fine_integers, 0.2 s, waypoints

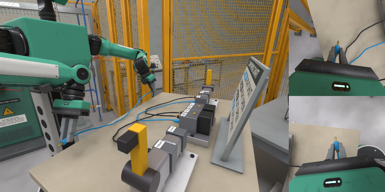R 469 -266 102, 11 -45 -89, -97 -23 0, 14. L 477 359 99, 22 39 -90, 88 -47 1, 14. Camera 884 -474 352, -48 83 -30, 87 49 -5
46859,-26581,10160,21891,-17370,5431,1436,47742,35886,9885,-24497,-14705,-5810,1430

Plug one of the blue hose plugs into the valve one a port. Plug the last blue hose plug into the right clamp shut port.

49282,-23966,10775,23463,-15631,5801,13,50245,33748,10678,-25837,-13047,-6083,14
